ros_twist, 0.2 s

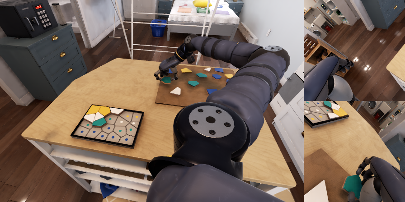R 321 -648 45, -1 0 -100, 88 47 -1, 28, tips 17 18 107, 16 77 108, 6 45 63, -10 42 56, -22 42 51. L 610 -9 232, 0 0 -100, -100 0 0, 96, tips 15 12 123, 21 -106 124, 4 -106 125, -13 -107 122, -28 -104 102. Base. Head -61 44. Camera 90 -73 496, 35 -63 -70, -88 -48 0

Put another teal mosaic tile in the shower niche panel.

right_twist: {linear: {x: 0.084, y: 0.251, z: 0.010}, angular: {x: 0.01, y: -0.03, z: -0.10}}
right_gripper: {position: 0.013}
right_thumb: {thumb_x: 0.000, thumb_y: 0.000, thumb_z: 0.000}
right_index: {index_x: 0.000, index_y: 0.000, index_z: 0.000}
right_middle: {middle_x: 0.000, middle_y: 0.000, middle_z: 0.000}
right_ring: {ring_x: 0.000, ring_y: 0.000, ring_z: 0.000}
right_little: {little_x: 0.000, little_y: 0.000, little_z: 0.000}
left_twist: {linear: {x: 0.000, y: 0.000, z: 0.000}, angular: {x: 0.00, y: 0.00, z: 0.00}}
left_gripper: {position: 0.096}
left_thumb: {thumb_x: 0.000, thumb_y: 0.000, thumb_z: 0.000}
left_index: {index_x: 0.000, index_y: 0.000, index_z: 0.000}
left_middle: {middle_x: 0.000, middle_y: 0.000, middle_z: 0.000}
left_ring: {ring_x: 0.000, ring_y: 0.000, ring_z: 0.000}
left_little: {little_x: 0.000, little_y: 0.000, little_z: 0.000}
cmd_vel: {linear: {x: 0.000, y: 0.000}, angular: {z: 0.00}}
head: {pan: 0.00, tilt: 0.00}
